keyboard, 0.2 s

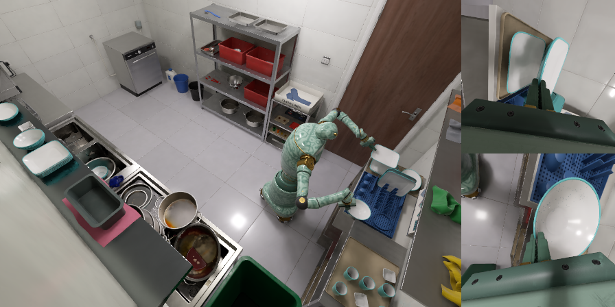R 867 1512 753, 40 92 -1, 91 -40 -13, 2. L 1327 1535 1350, 70 51 -51, 41 -86 -30, 3. Base. Camera 2499, 1 76 65, 100 -1 0

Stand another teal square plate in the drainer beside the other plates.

R> x2 L> r2 s1 x3
